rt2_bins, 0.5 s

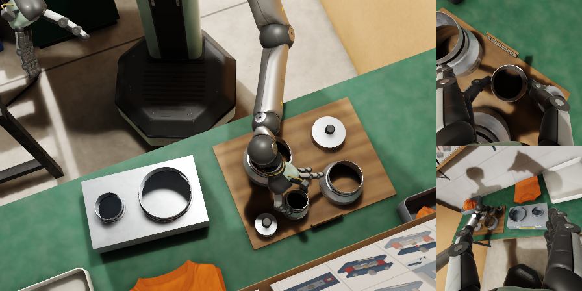R 482 -159 498, 66 57 -50, 44 -82 -36, 126, tips 0 -75 145, 23 74 147, 0 74 147, -23 74 147. L 711 435 82, 35 47 -81, 80 -59 1, 58, tips 0 38 146, 23 -98 133, 0 -38 147, -23 -98 133. Base. Camera 1100 238 1642, -33 -2 -94, -3 100 -1

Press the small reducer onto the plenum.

0 128 128 128 128 128 128 0 128 128 128 128 128 128 128 128 128 128 128 128 128 128 138 128 128 128 177 128 104 119 128 138 136 128 164 109 128 138 136 128 128 128
